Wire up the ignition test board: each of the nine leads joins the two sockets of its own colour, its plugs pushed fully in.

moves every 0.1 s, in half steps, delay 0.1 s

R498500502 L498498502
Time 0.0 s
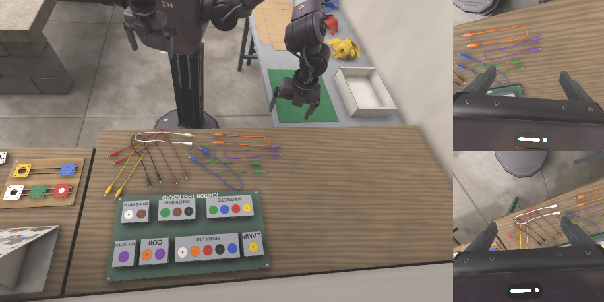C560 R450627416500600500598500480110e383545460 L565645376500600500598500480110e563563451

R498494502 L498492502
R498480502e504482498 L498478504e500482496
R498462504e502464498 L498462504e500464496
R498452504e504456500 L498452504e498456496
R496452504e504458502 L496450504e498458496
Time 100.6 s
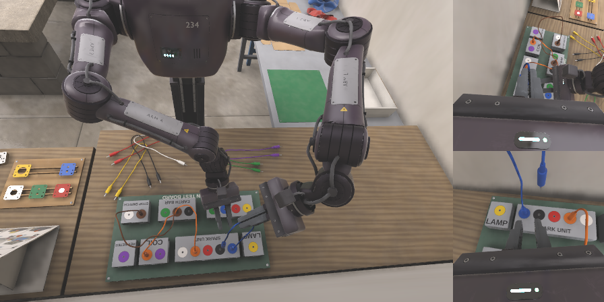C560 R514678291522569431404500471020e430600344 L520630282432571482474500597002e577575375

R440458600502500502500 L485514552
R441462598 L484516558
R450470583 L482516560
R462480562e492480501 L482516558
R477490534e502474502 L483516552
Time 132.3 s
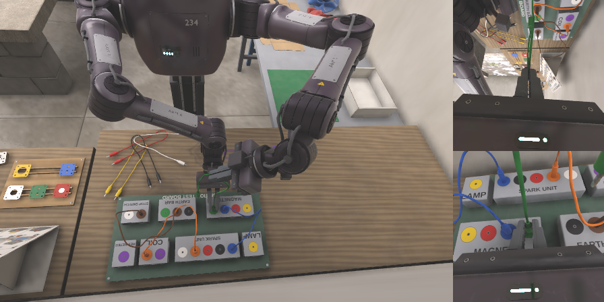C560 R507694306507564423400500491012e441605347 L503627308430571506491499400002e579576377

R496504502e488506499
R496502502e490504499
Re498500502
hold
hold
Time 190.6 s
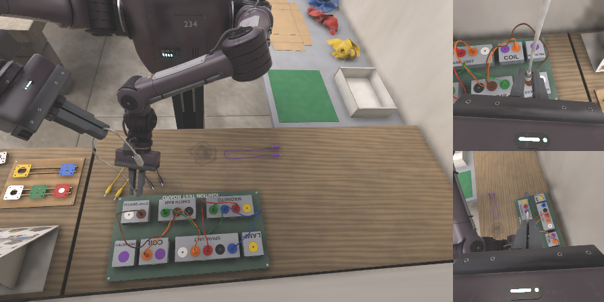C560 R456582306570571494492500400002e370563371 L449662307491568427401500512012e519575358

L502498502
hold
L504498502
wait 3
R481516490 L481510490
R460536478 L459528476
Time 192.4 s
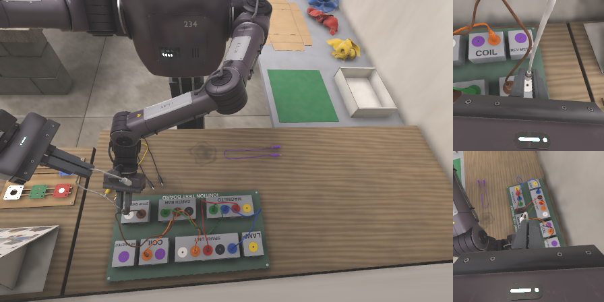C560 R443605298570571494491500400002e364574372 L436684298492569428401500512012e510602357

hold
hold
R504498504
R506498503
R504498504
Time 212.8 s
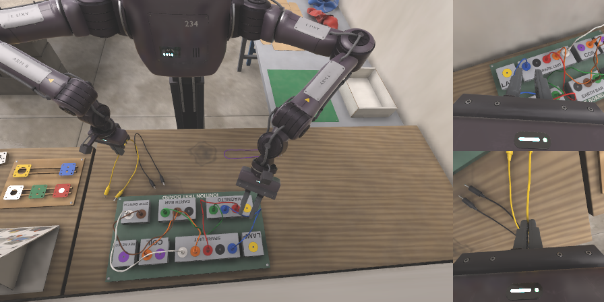C560 R420684353507600496403507521002e351595383 L529660293476570433406500534021e596593394

R493390467484464479500
R493388467482462480500
R493388467480462480500
R494390464478464482500
R495390466476466482500
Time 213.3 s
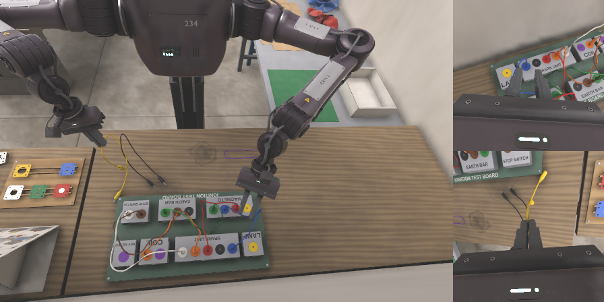C560 R418654343528595487405526485002e345595401 L528660293476570433406500534021e596593393

R495390466476466482500
R493390471474466482500
R496390478472466485500
R503390486470468485500
R513390491468470485500
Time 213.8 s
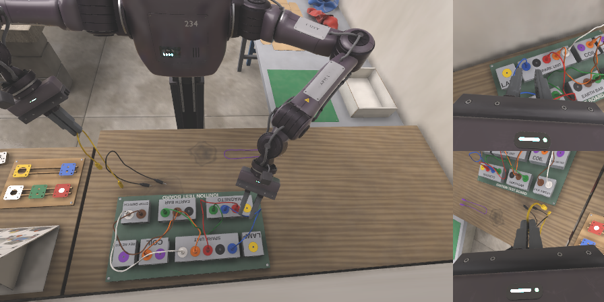C560 R416624334548585478420532449002e344594405 L528660293476571433406500534021e596593393

R525390489467470487500
R535388484467472487500
R546402479465474487500e507476485
R556426476463474488500
R566452473465476487500
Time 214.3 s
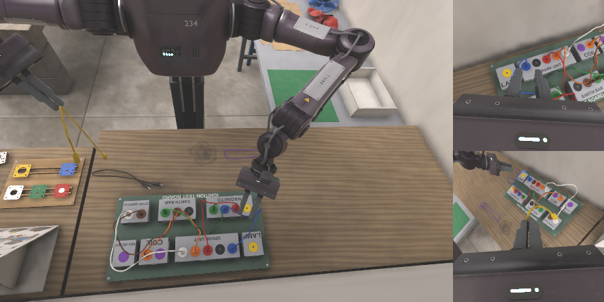C560 R424594329566569469442520421002e345590402 L528660293476570433406500534021e596593393

R573480467471482489500
R585496461477488492500
R594502456481492494500
R600502454488494497500e526460441
R602500452
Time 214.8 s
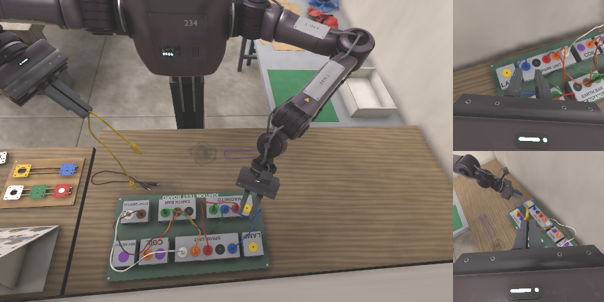C560 R445588319576554465457501410002e347586395 L528660293476571433406500534021e596593393

R602498452
R602500454500502498500
R602500454
R600500454e573464426
R600502452e580466432
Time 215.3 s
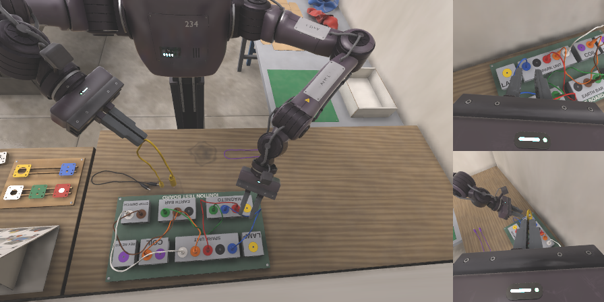C560 R473588306577553465459500409002e361574374 L529660293476571433406500534021e596593394

R600502452e586472435
R600502452
R600500452
R594500454
R586500459
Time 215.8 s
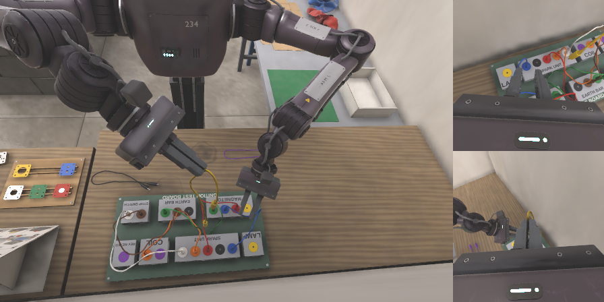C560 R501588292577553465459500409002e385566358 L529660293476571433406500534021e596593394

R575500464
R563500470
R552500475
R542500480
R533500485
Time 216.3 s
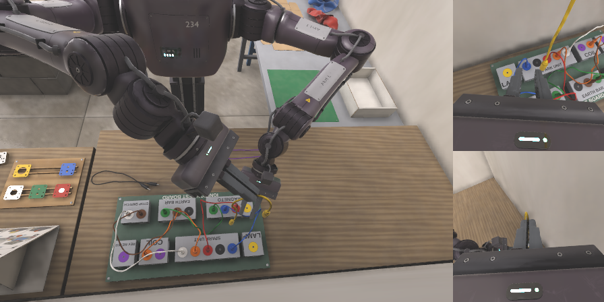C560 R522588282577553465458500409002e407564351 L529660293476570433406500534021e596593394

R523500490
R512498495
R502498500
hold
hold
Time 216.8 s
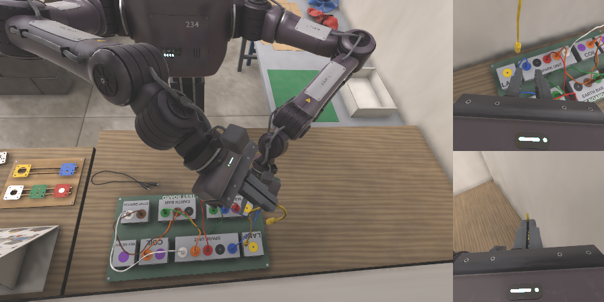C560 R528588279577553464458500409002e414565350 L529660293476570433406500534021e596593394

hold
hold
hold
R494498503
hold
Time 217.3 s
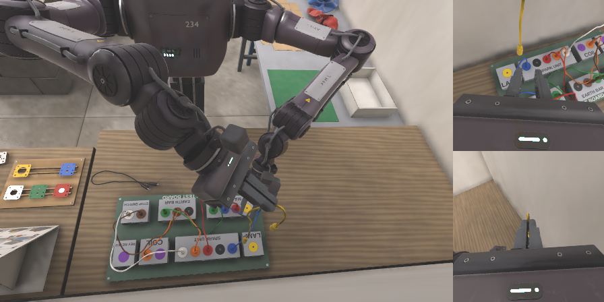C560 R528588279577553464458500409002e414565350 L529660293476570433406500534021e596593394

hold
hold
hold
hold
hold
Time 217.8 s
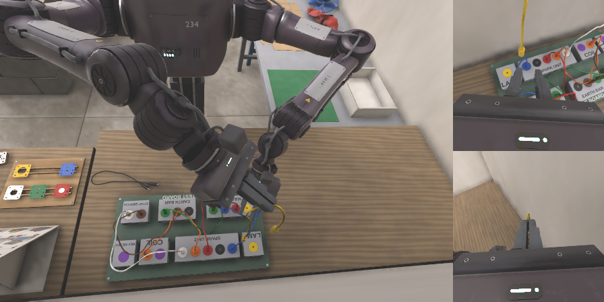C560 R528588279577553464458500409002e414565350 L529660293476570433406500534021e596593394

hold
hold
hold
hold
hold
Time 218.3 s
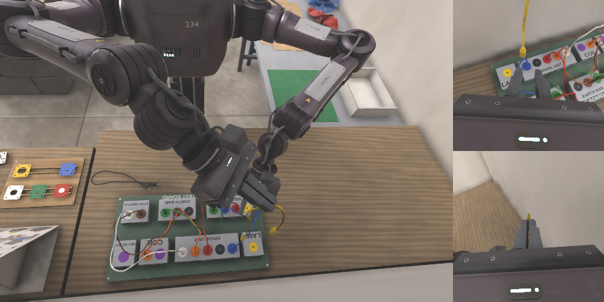C560 R528588279577553464458500409002e414565350 L529660293476570433406500534021e596593394

hold
hold
L498510482498500500515
L498524460496500502500
L495526448492500503500
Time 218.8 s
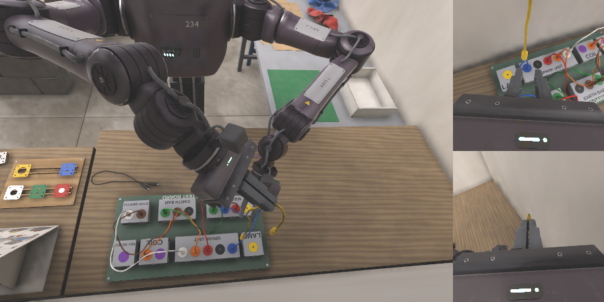C560 R528588279577553464458500409002e414565350 L529662290476570433406500534021e595594393

L491520447490500503500
L490510457
L491502473496500500500
L493496489
hold
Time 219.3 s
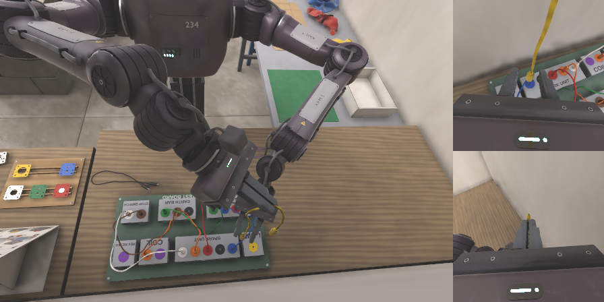C560 R528588279577553464458500409002e414565350 L527666278474566429406500534036e591597385

hold
hold
L498502504500500500464
L496504504
hold
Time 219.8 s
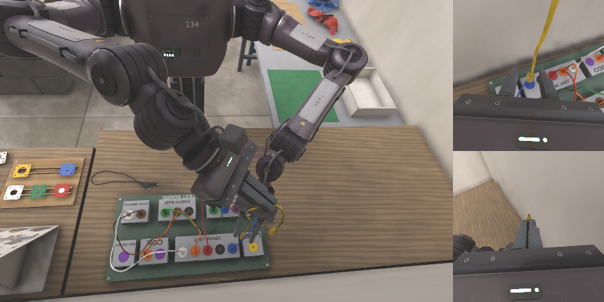C560 R528588279577553464458500409002e414565350 L527667278474566429406500534036e590597385

hold
hold
hold
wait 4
L496498504
hold
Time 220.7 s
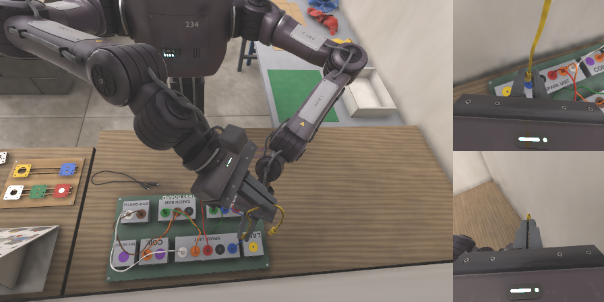C560 R528588279577553464458500409002e414565350 L527667279474566429406500534012e590597385

hold
hold
R526502495 L525498493502500500500
R553506487 L553498485506500497500
R563512486 L562500482e500492500
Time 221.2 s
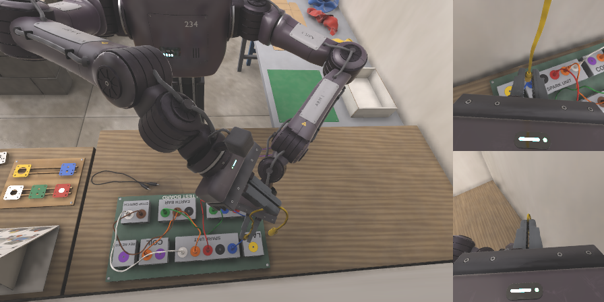C560 R531589278577553465458500409002e417565350 L530667278475567430406500534012e591597385

R553516487 L553508485504500500500
R525536493 L527530493
R500554502 L502552500
R490562503 L492562503
R492560503 L494560503
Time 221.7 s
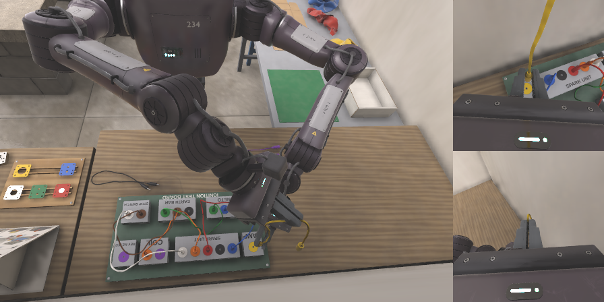C560 R541599275577553464458500409002e428569349 L540676275475569432406499534012e591599385

R498544504 L498544502
R500524504 L502522502
L500506504
hold
hold
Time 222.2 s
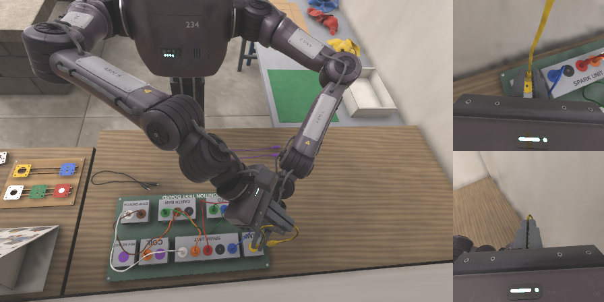C560 R541608275577553464458500409002e426574347 L540684275475568431406500534012e589603384

hold
hold
hold
hold
hold
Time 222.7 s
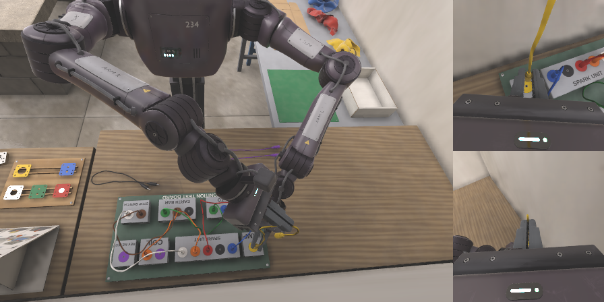C560 R541607275577553464458500409002e426574347 L540684275475568432406500534012e589603384

hold
hold
hold
hold
hold
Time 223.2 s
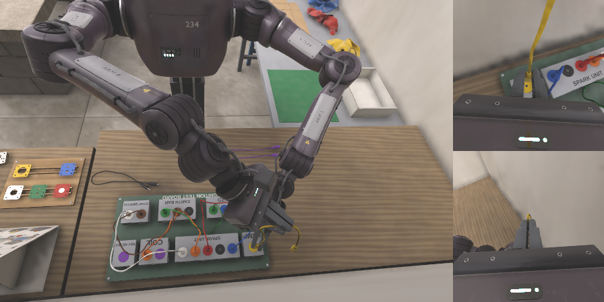C560 R541607275577553464458500409002e426574347 L540684275475568432406500534012e589603384

hold
hold
hold
hold
hold
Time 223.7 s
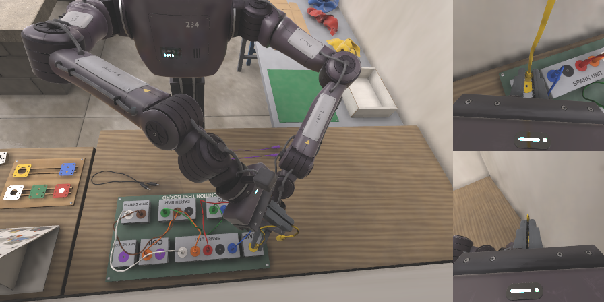C560 R541607275577553464458500409002e426574347 L540684275475568432406500534012e589603384

R496506504 L501510508
R496516504 L503524514
R497526506 L503526512
R499532508 L499520506
R499534508 L496518502
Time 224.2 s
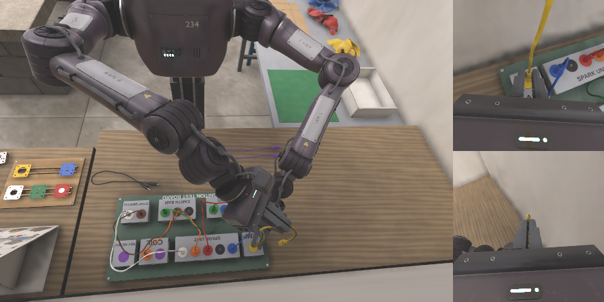C560 R541612276577553464458500409002e425576346 L541689276475568431406500534012e589605384

R499532506 L496518500
R497526506 L496518500
R497518506 L498518502
L498514504
R498502502
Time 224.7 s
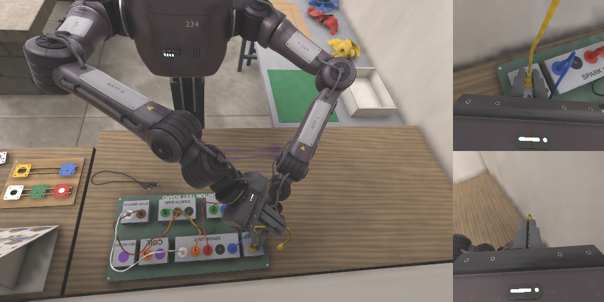C560 R541619277577553464458500409002e424580345 L540693276475568431406500534012e588608383

hold
hold
hold
hold
L498514502
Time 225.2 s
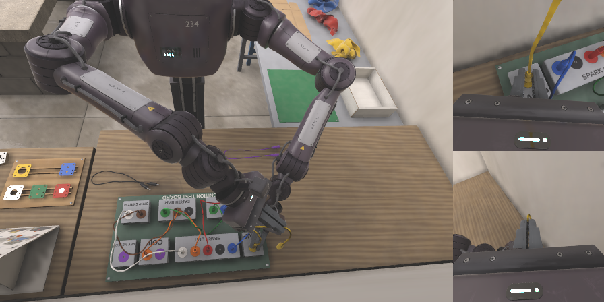C560 R541619277577553464458500409002e425580345 L540693276475568431406500534012e588608383

L498522502
L498528502
L498532502
L498532504
L498530504
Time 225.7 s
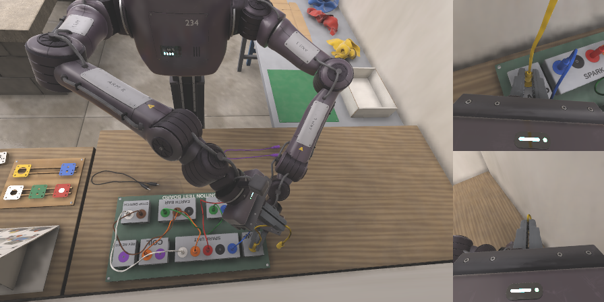C560 R541619278577553464458500409002e425580345 L540695276475567430406500534012e587609382

L498518504e493498491
L498506504
L498502504
hold
hold
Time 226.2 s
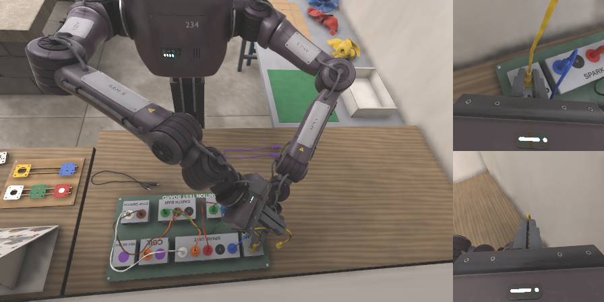C560 R541620276577553464458500409002e425580345 L540695276475568431406500534012e588608382

hold
hold
L498502504500500498510
L498502504500500498509
hold
hold
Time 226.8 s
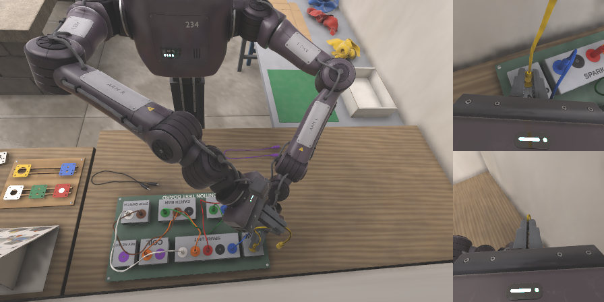C560 R541619277577553464458500409002e425580345 L540695276475568431406500534012e588608382

L498494502
R493500507 L501478512
R489502513 L504462524
R486506519 L499452528
R482508524e484496500 L491448531
